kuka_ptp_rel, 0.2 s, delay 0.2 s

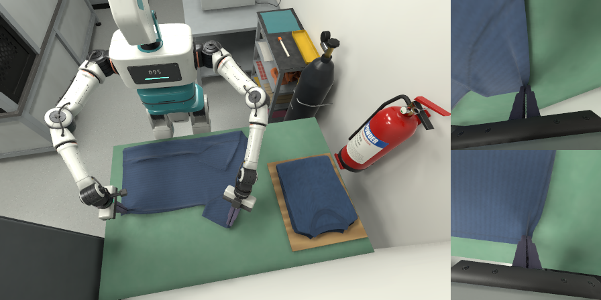R joints 90 23 -115 53 -74 70 -67, 604 -234 818, 0 0 -100, 100 6 0, 2. L joints 89 35 -122 57 -54 28 152, 705 253 826, 50 -32 -80, 54 84 0, 4. Torso joints 358. Base. Camera 872 233 1823, -47 3 -88, 10 100 -2

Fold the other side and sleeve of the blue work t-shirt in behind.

R: PTP_REL {A1 0.78, A2 0.49, A3 0.08, A4 0.96, A5 0.00, A6 0.49, A7 0.39}
R: GRIP(0.0)
L: PTP_REL {A1 0.88, A2 2.01, A3 1.14, A4 2.21, A5 0.27, A6 1.16, A7 -2.57}
L: GRIP(0.6)
